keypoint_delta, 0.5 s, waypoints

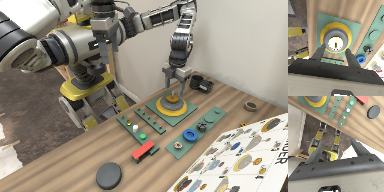R -118 218 505, 0 100 0, -16 0 -99, 92. L 127 401 543, 0 100 0, 65 0 -76, 64. Base. Camera 1289, -1 63 78, 100 1 0

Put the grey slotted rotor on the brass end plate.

L553497429501500527499500474 B500500500
